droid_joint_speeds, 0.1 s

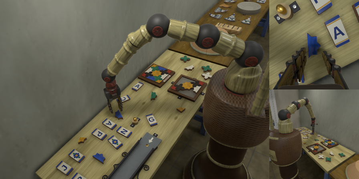R joints -8 64 1 77 0 38 -123, 739 98 895, -1 0 -100, 76 65 -1, 47. Torso joints 391. Base. Camera 252 1014 1963, 26 -70 -67, -96 -28 -8

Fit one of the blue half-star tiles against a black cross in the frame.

[0.00, -0.01, 0.01, 0.01, 0.00, -0.01, 0.00, 0.64, 0.000, 0.000, 0.000, 0.00]
